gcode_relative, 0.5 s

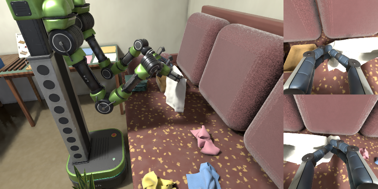R 626 -211 989, 82 1 -58, 11 -99 13, 0, tips 0 -4 144, 12 6 147, -12 5 146. L 622 -44 988, 81 1 -59, -9 -99 -14, 0, tips 0 7 145, 12 -5 147, -12 -6 147. Base. Camera 322 -1043 1454, 9 83 -55, 99 -14 -5

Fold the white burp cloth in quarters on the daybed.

T1 G91 G1 X5.4 Y7.5 Z1.1 A-0.6 B-0.2 C0.0 S0.0
T2 G91 G1 X5.5 Y8.0 Z0.5 A-0.1 B-0.4 C-0.1 S0.0
T2 M100 (index) 0.0 0.9 -0.4
